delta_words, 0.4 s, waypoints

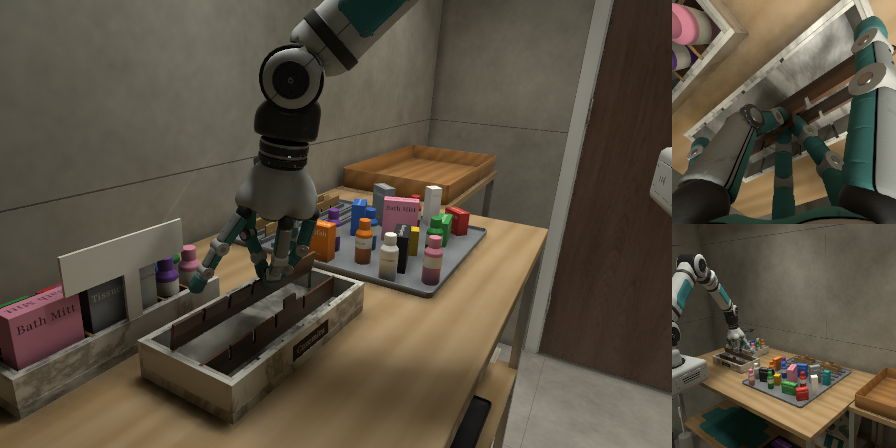R -78 266 573, -12 99 5, 83 12 -54, 1, tips 0 -7 146, 94 -31 143, 6 7 147, -6 7 147, -95 -31 143. Base. Camera 354, 1 32 95, 100 -5 0

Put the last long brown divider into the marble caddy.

R left 3 down 3 away 1 tipnear 3 ccw 1 tipright 5 close 1t500515490i500500500m490487490r511488490l500500500
